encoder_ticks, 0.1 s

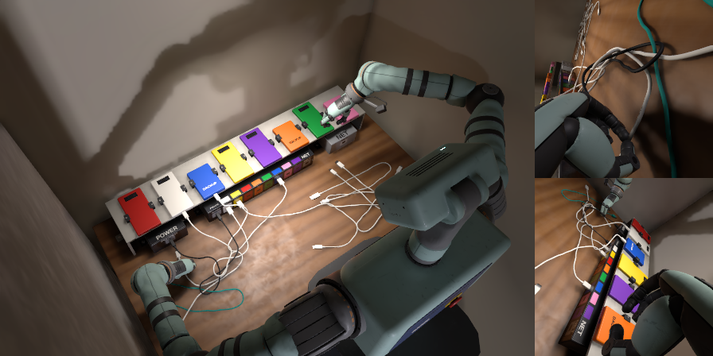R joints 67 72 -63 97 127 -63 -28, 498 -223 1043, 9 -3 -100, 26 97 0, 10, tips 15 24 90, 14 55 91, 5 37 63. L joints 14 48 -14 77 113 -78 -88, 439 358 809, 37 -3 -93, 8 100 0, 0, tips 14 -32 91, 16 -44 92, 6 -37 56. Torso joints 317. Base. Camera -86 446 2074, 44 -32 -84, -56 -83 2
2807,2863,1331,3157,3490,1331,1735,10,15,24,90,14,55,91,5,37,63,2208,2595,1886,2927,3338,1156,1047,0,14,-32,91,16,-44,92,6,-37,56,317,0,0,2048

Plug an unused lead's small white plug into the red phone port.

2807,2862,1330,3155,3490,1331,1734,10,14,24,90,14,56,91,5,37,64,2132,2610,1907,3019,3288,1230,1101,0,16,-42,86,17,-36,87,6,-37,54,317,0,0,2048
